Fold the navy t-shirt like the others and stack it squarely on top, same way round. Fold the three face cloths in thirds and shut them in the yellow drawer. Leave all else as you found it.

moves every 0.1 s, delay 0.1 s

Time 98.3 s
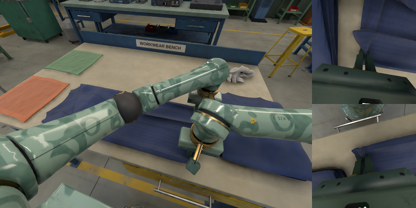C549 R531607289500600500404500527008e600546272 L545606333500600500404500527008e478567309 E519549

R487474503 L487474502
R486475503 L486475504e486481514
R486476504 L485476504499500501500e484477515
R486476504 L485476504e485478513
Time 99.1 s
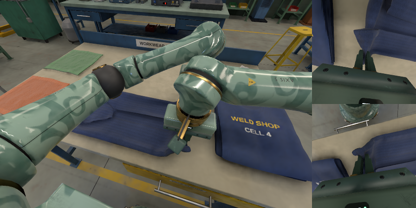C549 R518585292500600500404500527008e589533279 L532585336500600500404499527008e464549321 E519549

R481476505 L481476505
R482476505 L481475505
R483477504 L482477505e482475505
R489485502 L488486503e488481503
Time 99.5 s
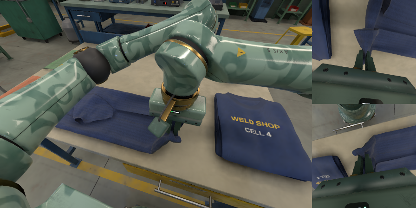C549 R511576294500600500404500527008e582527281 L525575338500600500404500527008e458543323 E519549

L496495501
hold
hold
L500499499
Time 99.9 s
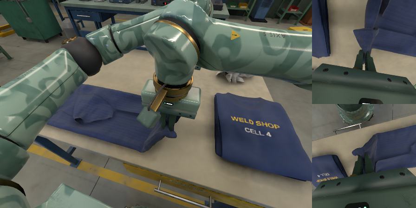C549 R509572295500600500404500527008e580525281 L522572339500600500404500528008e455538324 E519549

hold
hold
hold
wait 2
B500502500
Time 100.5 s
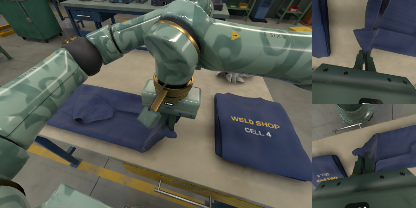C549 R509572295500600500404500527008e580525281 L522572339500600500404500527008e455538324 E519549

B500507500
B499515500
B498523500
B498531500
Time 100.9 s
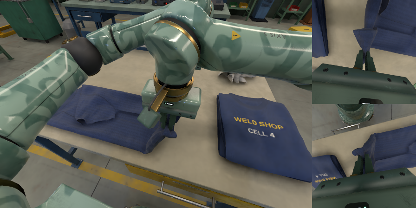C549 R509572295499600500404500527008e579525282 L522572339499600500404499527008e455538324 E519549

B498538500
B498544500
B497549500
B497552500
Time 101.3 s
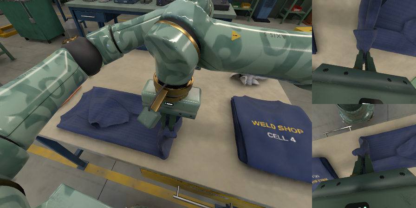C549 R509572295499600500404500527008e582525281 L522572339499600500404499527008e458538323 E519549

B497556500
B496559500
B496560500
B497560500
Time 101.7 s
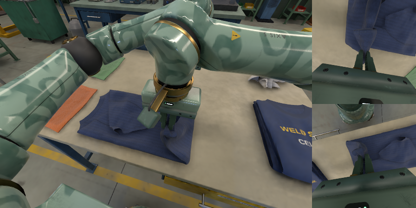C549 R509572295500600500404500527008e583525281 L522572339500600500404500527008e459538323 E519549

B497559500
B497557500
B497554501
B497550501
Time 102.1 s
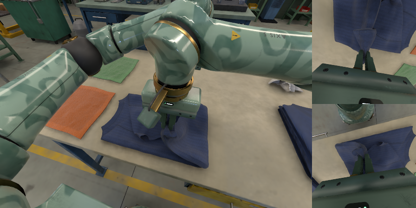C549 R509572295500600500404500527008e580525281 L522572339500600500404500527008e456538324 E519549

B497544500
B497539500
B498532500
B499524500
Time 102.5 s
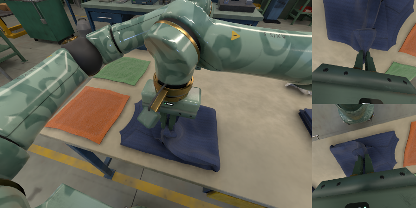C549 R509572295500600500404500527008e580525281 L523572339500600500404500527008e456538324 E519549

B499517500
B499509500
hold
hold
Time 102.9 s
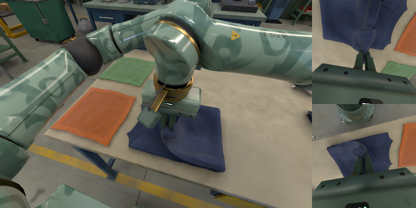C549 R509572295500600500404500527008e580525281 L523572339500600500404500527008e456538324 E519549

hold
hold
hold
hold
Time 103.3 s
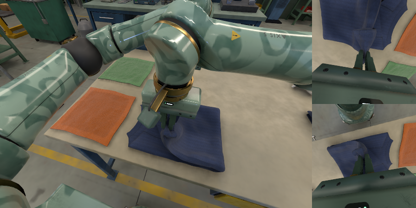C549 R509572295500600500404500527008e580525281 L522572339500600500404500527008e456538324 E519549

hold
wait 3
R502499499 L502499499
R504499498 L505499498 B500502502
R507500497500501500500 L508499497500501500500 B500505503
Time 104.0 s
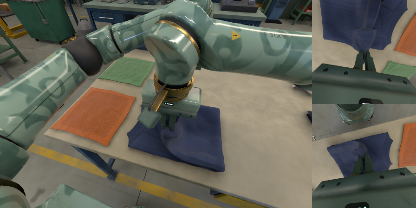C549 R509572295500600500404500527008e580525281 L523572339500600500404500527008e456538324 E519549

R508500497 L510500496 B500507505
R511499496500501500500 L513500496500501500500 B500509506
R515499495500502500500 L517499494500502500500 B500510507
R517500494 L519499493 B500512508
